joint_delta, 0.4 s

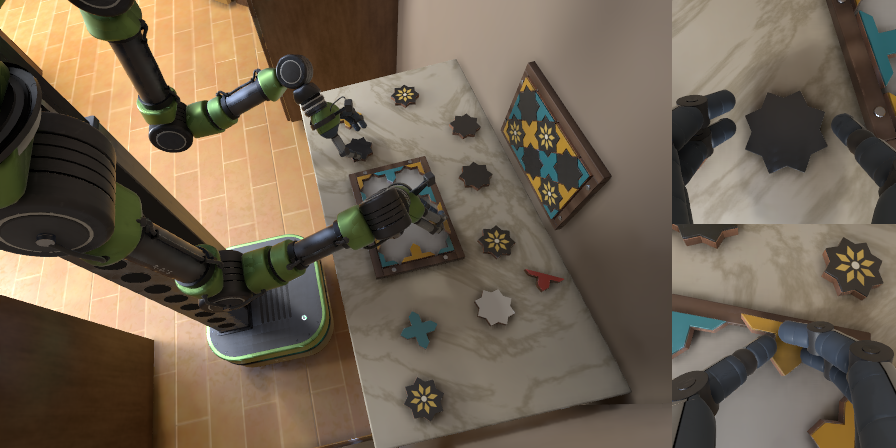R joints -4 1 110 34 -83 66, 588 -132 895, 66 -3 -75, 22 -95 24, 9, tips 0 -14 144, 12 5 143, -12 19 147. L joints 0 -17 126 43 -87 65, 464 135 889, 61 -8 -79, -27 -96 -11, 71, tips 0 45 146, 12 -43 146, -12 -44 146. Torso joints 624. Camera 382 -495 1670, -2 46 -89, 98 -18 -12

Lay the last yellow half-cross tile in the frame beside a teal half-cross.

R492499497503504497491t500501500i500507502m500492498 L500500500500500500501t500501500i500500500m500500500
